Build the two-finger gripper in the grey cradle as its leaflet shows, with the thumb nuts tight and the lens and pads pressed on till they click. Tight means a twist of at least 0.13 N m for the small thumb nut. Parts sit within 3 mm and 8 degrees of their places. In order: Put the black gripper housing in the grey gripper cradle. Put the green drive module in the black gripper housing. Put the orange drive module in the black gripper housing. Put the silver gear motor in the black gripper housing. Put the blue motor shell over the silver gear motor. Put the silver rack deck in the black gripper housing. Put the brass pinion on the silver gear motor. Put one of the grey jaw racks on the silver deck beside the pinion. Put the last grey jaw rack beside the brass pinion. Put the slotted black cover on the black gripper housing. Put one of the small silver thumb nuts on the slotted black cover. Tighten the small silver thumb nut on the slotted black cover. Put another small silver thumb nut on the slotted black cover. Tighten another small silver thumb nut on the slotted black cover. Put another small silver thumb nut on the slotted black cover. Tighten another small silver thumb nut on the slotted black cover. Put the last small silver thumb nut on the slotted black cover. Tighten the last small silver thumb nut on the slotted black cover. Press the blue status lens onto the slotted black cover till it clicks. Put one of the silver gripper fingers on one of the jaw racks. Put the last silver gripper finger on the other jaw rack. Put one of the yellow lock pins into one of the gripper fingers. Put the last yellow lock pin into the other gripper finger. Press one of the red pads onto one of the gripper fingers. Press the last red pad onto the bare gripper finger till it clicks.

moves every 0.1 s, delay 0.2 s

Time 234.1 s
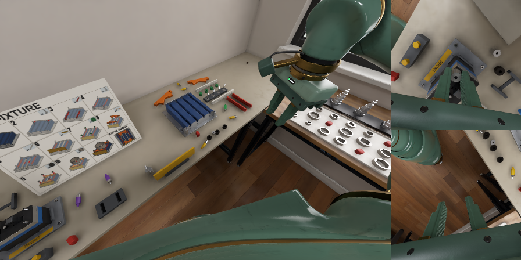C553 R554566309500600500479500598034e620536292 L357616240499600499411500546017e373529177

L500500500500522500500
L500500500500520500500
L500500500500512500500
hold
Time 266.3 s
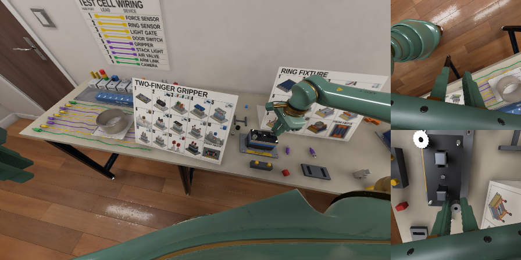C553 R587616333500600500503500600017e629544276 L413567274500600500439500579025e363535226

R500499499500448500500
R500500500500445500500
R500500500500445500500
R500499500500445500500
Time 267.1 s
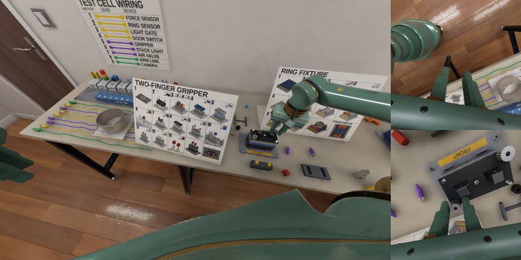C553 R587616333500600500405500531022e630544276 L413566274500600500439500579025e363535226

R499500500501552500500
R499500500501555500495e500498501
R499500500500555501500
R500500500500555501500
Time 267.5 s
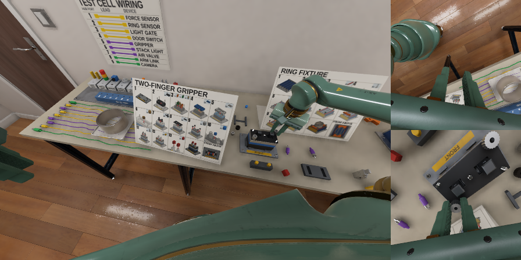C553 R587616333500600500429500570017e629544276 L413566274500600500439500579025e363535227

R500500500501555500500
R500499500501548500515
R500499499500509500506
R500500499500467500500
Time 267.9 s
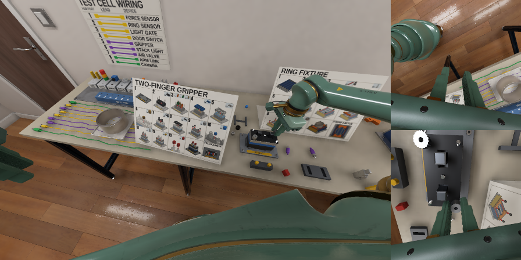C553 R587616333500600500503500600017e629544276 L413566274500600500439500579025e363535226

R500500500500448500500
R500499500500445500500
R500499500500445500500
R500500500500445500500
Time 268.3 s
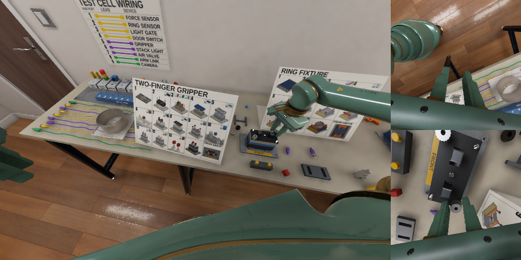C553 R587616333500600500458500591023e630544276 L413566274500600500439500579025e363535226

R500500500500445500500
R500500499499452499489
R500500499500491499500
R499500500500533500500
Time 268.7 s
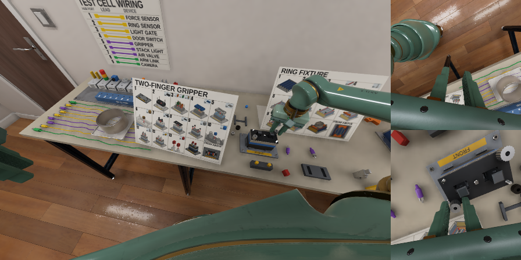C553 R587616333500600500405500531023e630544276 L413566274500600500439500579025e363535226

R499500500500552500500
R499500500500555500500
R500500500501556501500
R500500500501555501500
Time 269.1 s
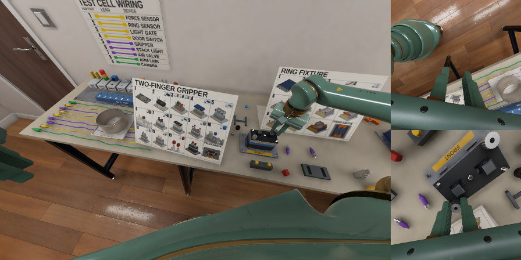C553 R587616333500600500429500570017e629544276 L413566274500600500439500579025e363535227

R500499500500555500500
R500499500500547500514
R500499500500508500506
R500500499500467500500e500496501
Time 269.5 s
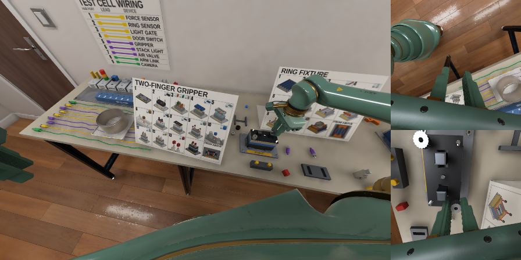C553 R587616333500600500503500600019e629544276 L413566274500600500439500579025e363535226

R500500499500449500500
R500499500500445500500
R500500500500445500500
R500500500500445500500
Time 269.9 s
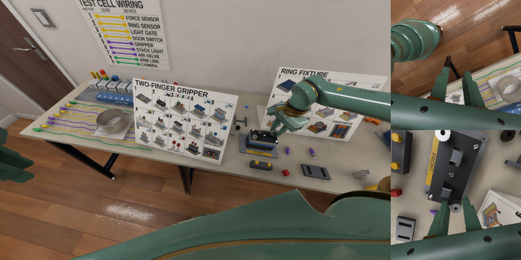C553 R587616333500600500458500591023e629544276 L413567274500600500439500579025e363535226

R500500499500445500500
R500499499500449500500
R500499500500468499500
R500500500
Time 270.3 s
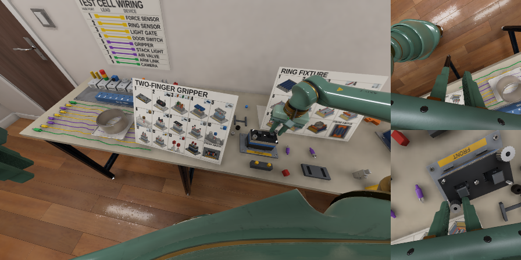C553 R587616333500600500405499531023e630543276 L413567274500600500439500579025e363535226

R500500500499498500500
hold
hold
R500500499501524500489
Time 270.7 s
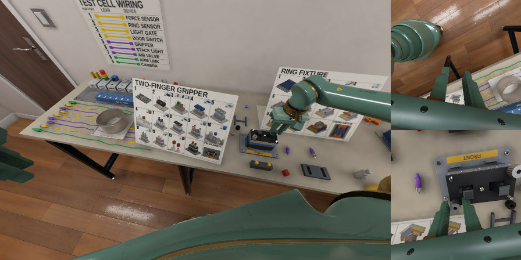C553 R587616333500600500401500511023e629544276 L413567274500600500439500579025e363535226

R500500499501547500500
R500499500500555500500
R499499500500555500500
R499499500501555500500
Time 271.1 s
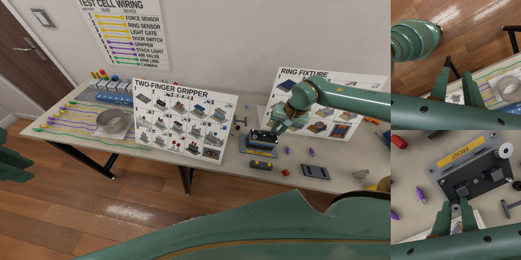C553 R587616333500600500411500545017e629544276 L413567274500600500439500579025e363535226

R500499500501555500500
R500499500501555501500
R500499500500547501515
R500499500500508500506
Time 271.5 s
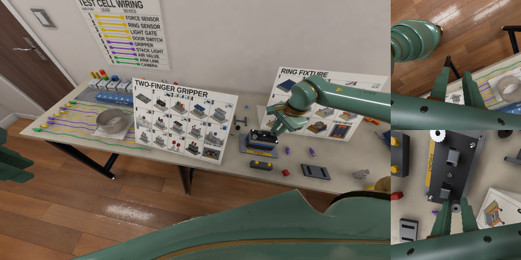C553 R587616333500600500484500599017e629544276 L413567274500600500439500579025e363535226

R500499499500467500500
R500500499500449500500
R500500500500445500500
R500500500500445500500
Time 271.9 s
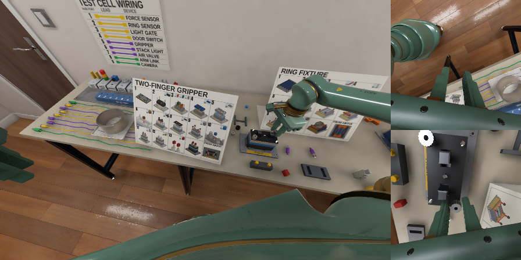C553 R587616333500600500478500598023e629544276 L413567274500600500439500579025e363535226

R500500500500445500500
R500499500500445500500
R500499499500453499490
R500500499500491499500
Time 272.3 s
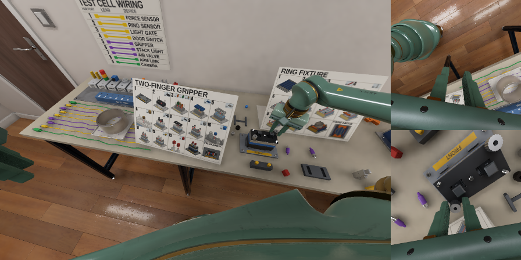C553 R587616333499600500413499549023e629544276 L413567274500600500439500579025e363535226

R499500500500533500500
R499500500500552501500
R499500500500555501495
R499500500500555500500e500497502
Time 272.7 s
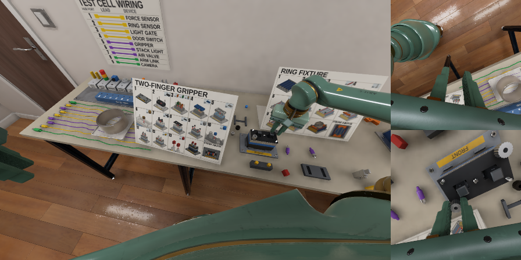C553 R587616333500600500416500554017e629544276 L413567274500600500439500579025e363535226

R499500500500555500500
R499500500501555500500
R500500499501547500514
R500500499500508501506
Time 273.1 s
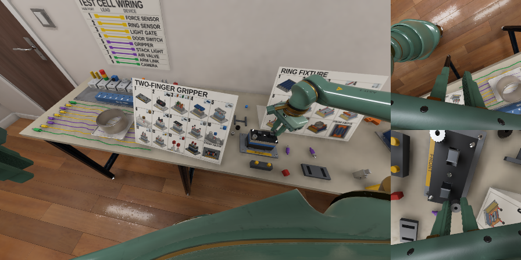C553 R587616333500600500484500599017e629543276 L413566274500600500439500579025e363535226

R500499500500467500500
R500499500500449500500
R500500500500445500500
R500500500500445500500
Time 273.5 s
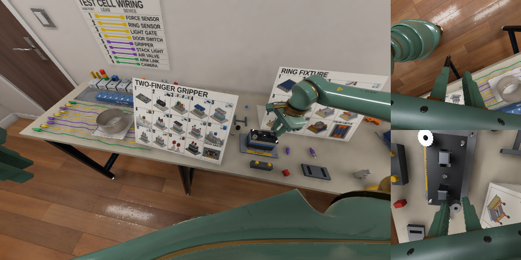C553 R587616333500600500478500598023e629543276 L413566274500600500439500579025e363535226

R500499499499445500500
R500499499499445500500
R500500500500453500489
R500500500500491500500
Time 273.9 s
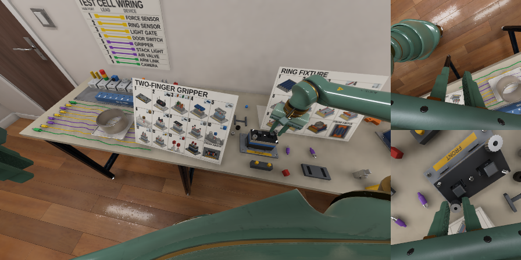C553 R587616333500600500413500549023e629543276 L413566274500600500439500579025e363535226

R499500500500532500500
R499500500500552500500
R499499500501555500500
R500499500501555500500
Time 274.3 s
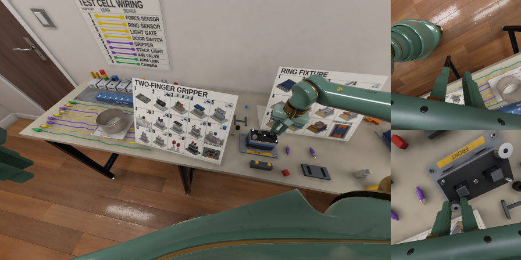C553 R587616333500600500415500553017e629544276 L413566274500600500439500579025e363535226

R500499500500555500500
R500499500500555500500
R500499500501547500515
R500499500501509500506
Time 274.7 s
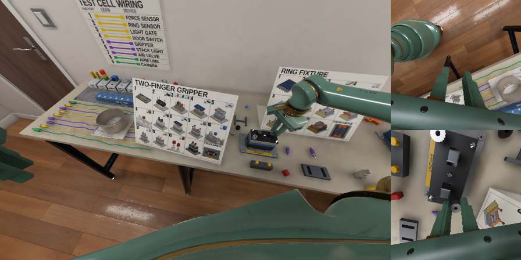C553 R587616333500600500484500599017e629544276 L413566274500600500439500579025e363535226

R500499499500467500500
R500500499500448500500
R500500500500445500500
R500500500499445500500
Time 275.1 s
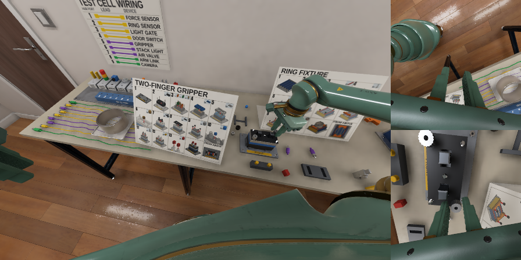C553 R587616333500600500478500598023e630544276 L413566274500600500439500579025e363535226

R500500499499445500500
R500500500500445500500
R500499500500449500500
R500499500500468499500
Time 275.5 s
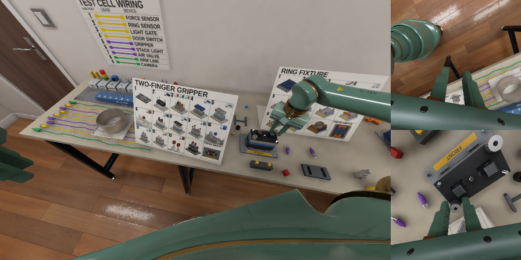C553 R587616333500600500413500549023e629544276 L413566274500600500439500579025e363535226

hold
R500500499500499500500
R500500499
R500500500500504500489
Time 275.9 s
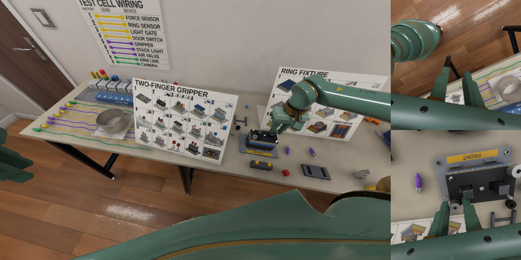C553 R587616333500600500401500512023e629544276 L413566274500600500439500579025e363535226

R500500500500523500500
R500499500500544500500
R499499500500553500500
R499499500501555500500
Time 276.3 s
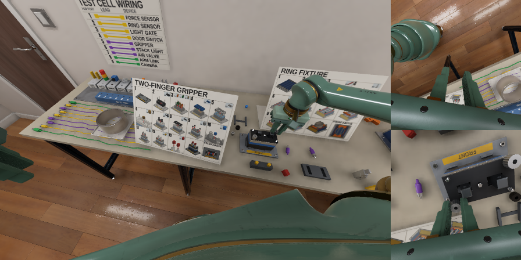C553 R587616333500600500407500536017e629544276 L413566274500600500439500579025e363535226

R499499500501555500494
R499499499501555500500e501496500
R499499499501555501500
R499499500500547501515
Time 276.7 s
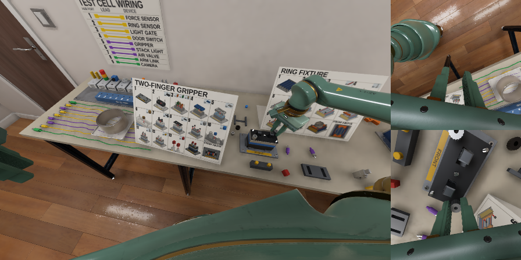C553 R587616333500600500454500589017e629545276 L413566274500600500439500579025e363535226

R499499499500508500506
R500499499500467500500
R501500500500449500500
R501500500500445500500
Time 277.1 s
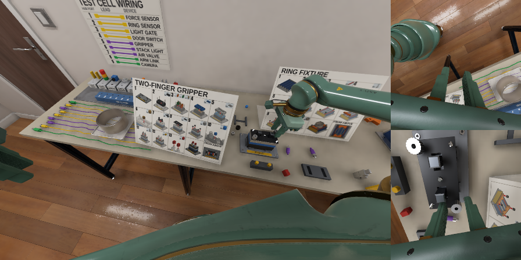C553 R587616333500600500498500600023e629544276 L413566274500600500439500579025e363535226

R500500500500445500500
R500500500499445500500
R500499500499445500500
R500499500500453500489
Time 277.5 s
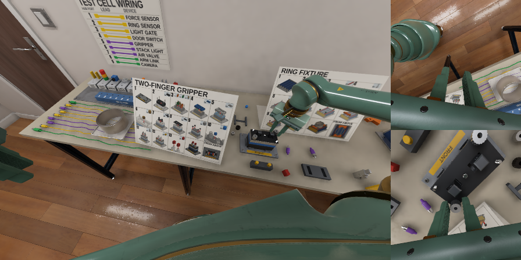C553 R587616333500600500425500566023e630543276 L413566274500600500439500579025e363535226

R500500499500491500500
R499500499500532500500
R499500499500552500500
R499500499500556500494
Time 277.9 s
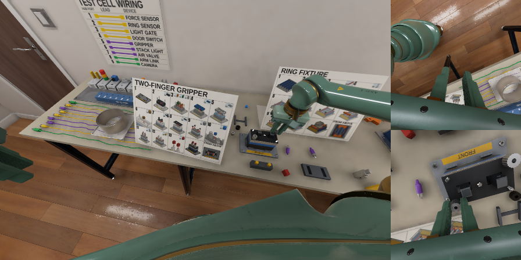C553 R587616333500600500406500535017e629543276 L413566274500600500439500579025e363535227

R499500499500556500500
R499500499501556500500
R499500499501556500500
R499500499500548500514
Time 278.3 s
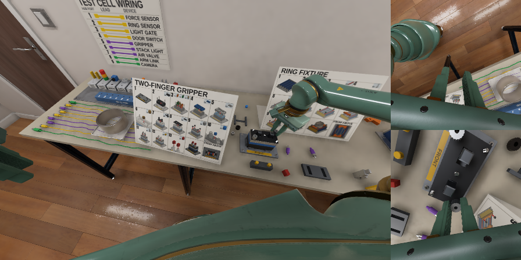C553 R587616333500600500454500589017e629544276 L413566274500600500439500579025e363535226

R499500499500509501506
R499500499500468501500
R500499500500449500500
R500499500500445500500
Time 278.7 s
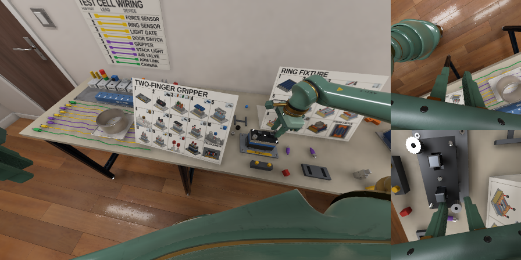C553 R587616333500600500498500600023e630544276 L413566274500600500439500579025e363535226

R500500500500445500500
R500500500500445499500
R500500500499445499500
R500499500499452500489
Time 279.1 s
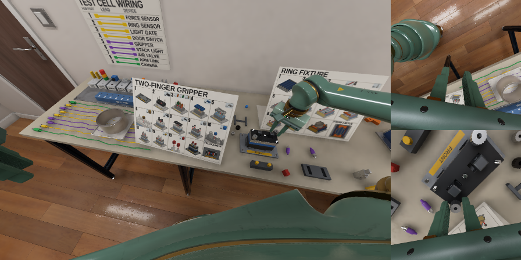C553 R587616333500600500425499566023e630544276 L413566274500600500439500579025e363535226

R501499500500491500500
R500500499500533500500
R499500500500552500500
R499499500501555500500
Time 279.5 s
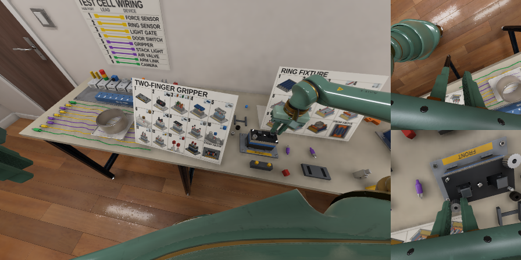C553 R587616333500600500407500536017e629544276 L413566274500600500439500579025e363535226

R499499500501556500494e500497501
R499499500500556501500
R499499500501555501500
R499499499501547500515
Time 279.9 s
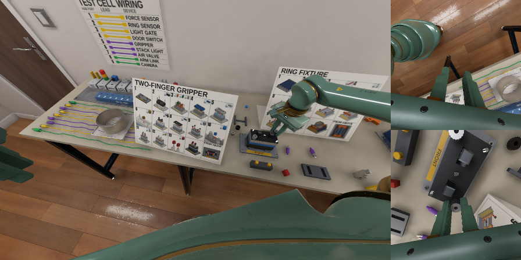C553 R587616333500600500464500593017e629544276 L413566274500600500439500579025e363535226

R499499499500508500506
R500500500500467500500
R501500500500448500500
R501500500500445500500
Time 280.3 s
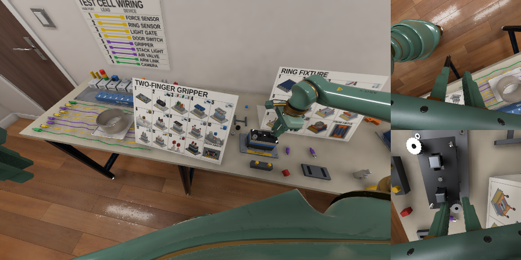C553 R587616333500600500498500600023e630544276 L413566274500600500439500579025e363535226

R500499500500445500500
R500499500500445500500
R500500499499445499500
R500500499499449499500
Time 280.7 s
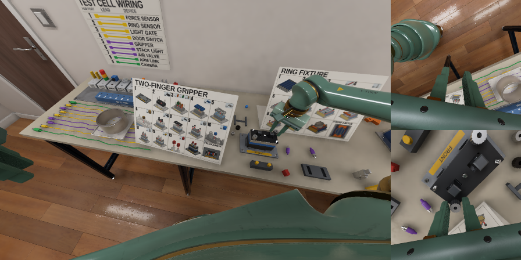C553 R587616333500600500425499566023e630544276 L413566274500600500439500579025e363535226

R500500500500468500500
hold
hold
hold
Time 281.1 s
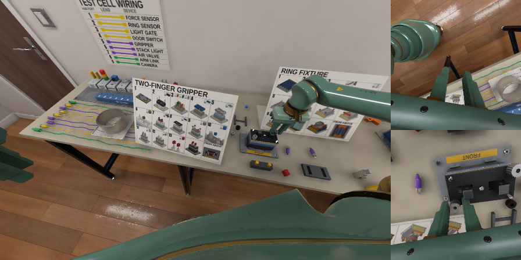C553 R587616333500600500401500512023e629544276 L413566274500600500439500579025e363535226

R500499499500523500489
R500499500500546500500
R500500500500555500500
R499500500501553500500
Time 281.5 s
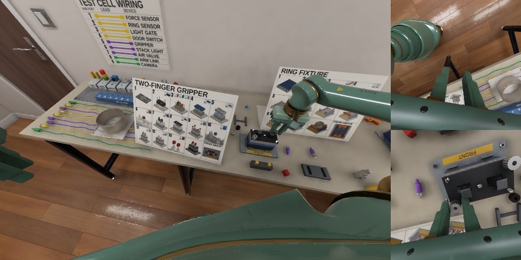C553 R588616333500600500406500535017e629544276 L413566274500600500439500579025e363535226

R499500500501539500500
R499499500500525500494
R500499500500520501500
R500499500500519501500
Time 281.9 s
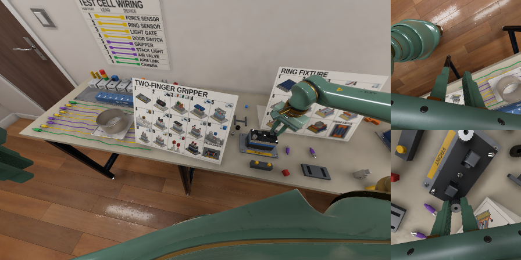C553 R587616333500600500449500586017e629544276 L413566274500600500439500579025e363535227

R500499500500518500500
R500499500500518500500
R500499500501518500500
R500499500501518500500
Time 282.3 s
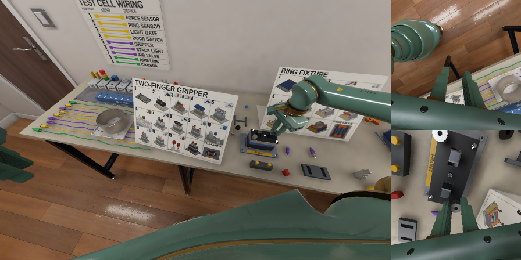C553 R587616333500600500475500597017e629544276 L413566274500600500439500579025e363535226

R500500500500518500500
R500500500500519500500
R500500500500519500500
R500500500500513500514
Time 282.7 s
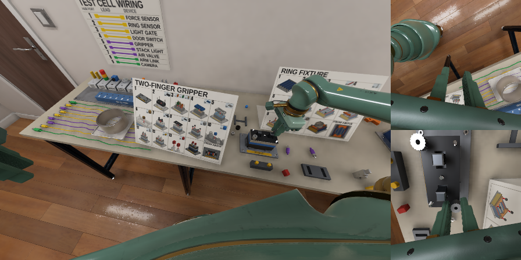C553 R587616333500600500503500600017e629544276 L413566274500600500439500579025e363535227

R500500499500487500506
R500499499500459500500
R500499500500447500500
R500500500500445500500
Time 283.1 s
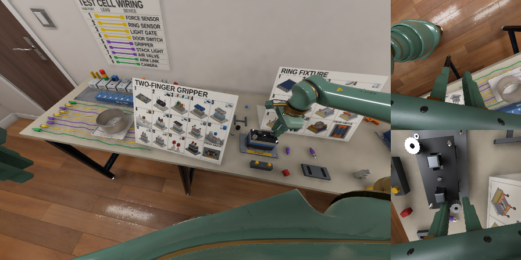C553 R587616333500600500498500600023e629544276 L413566274500600500439500579025e363535226

R500500500500445500500
R500499500500445499500
R500499499500445499500
R500500499499453500488
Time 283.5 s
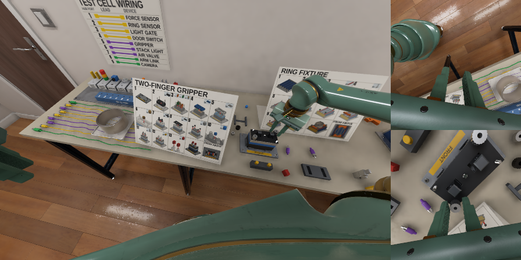C553 R587616333500600500425499566023e630544276 L413566274500600500439500579025e363535226

R500500500499492500500
R499500500500533500500e500497502
R499500500501552500500
R499500500501553500494
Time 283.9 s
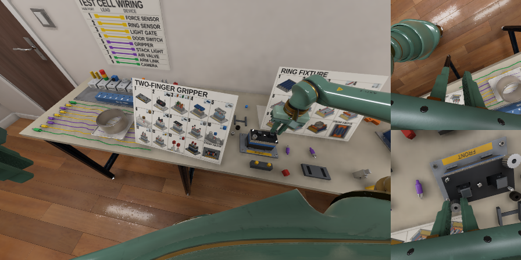C553 R587616333500600500406500535017e629544276 L413566274500600500439500579025e363535226

R499500499500540500500
R500499500500526500500
R500499500500520500500
R500499500500519500500
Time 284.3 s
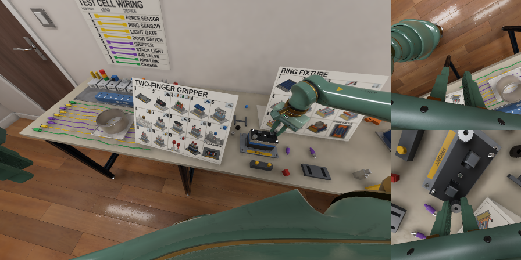C553 R587616333500600500449500586017e629543276 L413566274500600500439500579025e363535226

R500500500501518500500
R500500500501520500500
R500500500500533500500
R500499500500540501514
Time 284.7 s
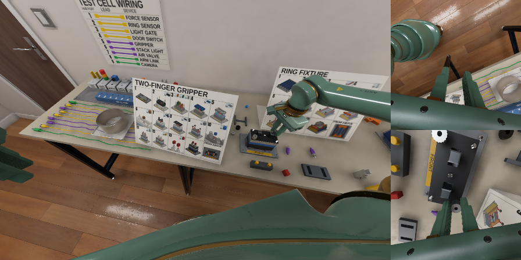C553 R587616333500600500476500597017e629543276 L413566274500600500439500579025e363535226

R500499500500508500505
R500500499500470500500
R500500499500464500500
R501500500500474500500
